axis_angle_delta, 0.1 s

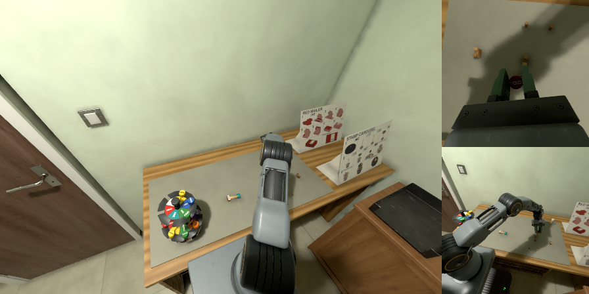R 424 -392 84, -60 -20 -77, -31 95 -1, 24. Base. Camera 18 136 764, 70 -27 -66, -37 -93 0

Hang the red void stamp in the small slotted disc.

position: 0.0 0.1 0.4; rotation: 0.12 -0.99 0.10 0.1; gripper: 0.0
base: 0.0 0.0 0.0
